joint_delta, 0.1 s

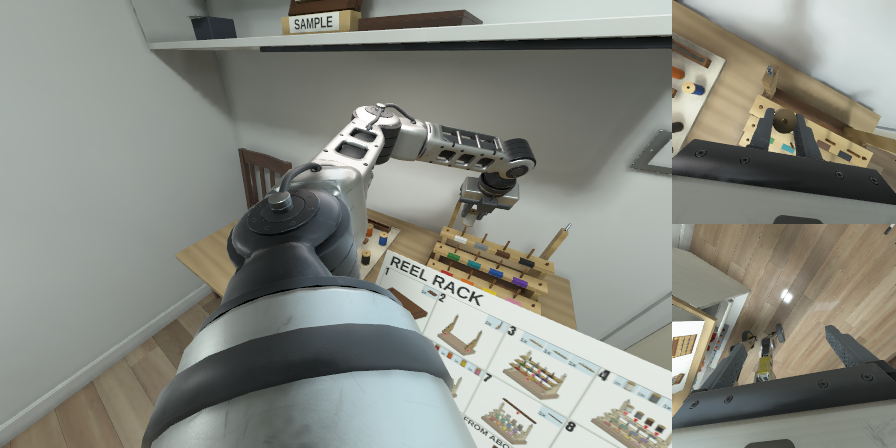R joints 101 71 -94 114 -84 94 -137, 386 -314 264, 0 0 -100, 0 -100 0, 110. L joints 100 65 -111 78 72 -73 77, 518 527 209, 21 37 -90, 87 -50 0, 28. Torso joints 474. Base. Head 80 37. Camera 55 86 562, 14 79 -60, 98 -17 0

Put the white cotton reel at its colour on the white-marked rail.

L493499500496499507501472 B500500500 E500500
